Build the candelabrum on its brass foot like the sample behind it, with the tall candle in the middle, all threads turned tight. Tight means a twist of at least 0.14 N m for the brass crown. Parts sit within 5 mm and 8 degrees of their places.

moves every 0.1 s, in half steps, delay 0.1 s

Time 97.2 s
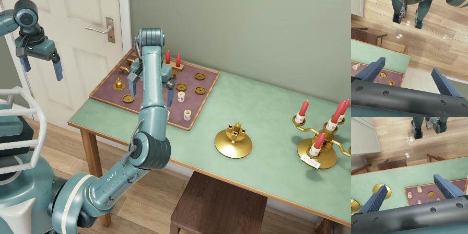C545 R491683448499600500406499533110e492663382 L402681473500600500406500534110e336655450

hold
R500496500 L500496500
R500486500e500486500 L500486500e500486500
R500474500e501472498 L500474500e500472500
R500460500e500460500 L500462500e500460500
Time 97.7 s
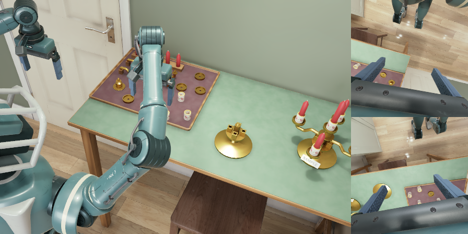C545 R491680448499600500406499533110e492662383 L402679473500600500406500534110e336654450

R500450500e497456503 L500450500e503458500
R500448500e496454505 L500446500e506456500
R500454500e499456502 L500454500e503458500
R500458500e500458500 L500458500e500458500
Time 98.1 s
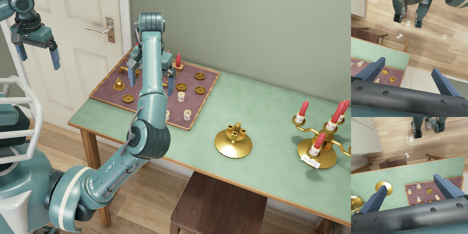C545 R491670448499600500406499533110e492653383 L402669473500600500406500534110e337646450

R500458500e500458500 L500458500e500458500
R500458500e500458500 L500456500e500458500
R500458500e500458500 L500458500e500458500
R500458500e500458500 L500458500e500458500
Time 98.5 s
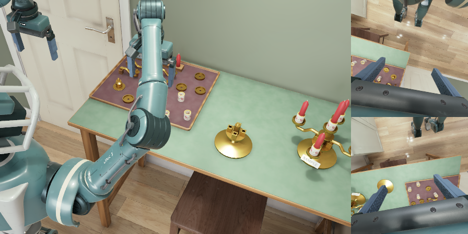C545 R491661448499600500406499533110e491644383 L402660473500600500406500534110e337637450

R500458500e500458500 L500460500e500458500
R500460500e501458498 L500462500e497458500
R500458500e501456498 L500458500e500456500
R500458500e500456500 L500456500e500456500
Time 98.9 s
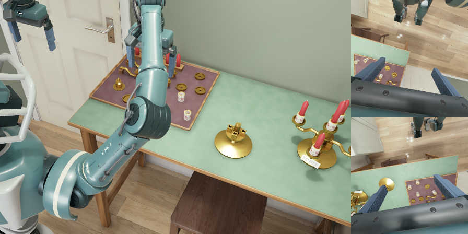C545 R491653448499600500406499533110e491636383 L402651473500600500406500534110e337628450

R500458500e500458500 L500458500e500456500
R500466500e504460495 L500466500e496458502
R500478500e505470494 L500478500e493466502
hold
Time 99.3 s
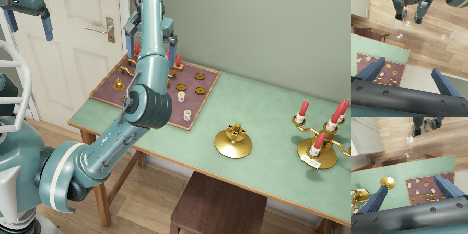C545 R491645448499600500406499533110e492627383 L402643473500600500406500534110e337619450

hold
hold
hold
hold
B501499497
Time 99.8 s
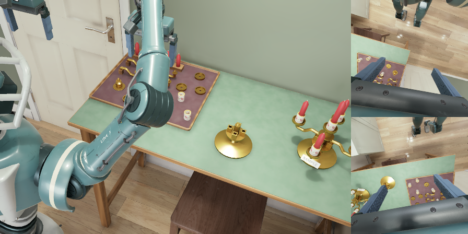C545 R491644448499600500406499533110e492625382 L402643473500600500406500534110e336617450

B504497490
B508494480
B512492470
B516489460
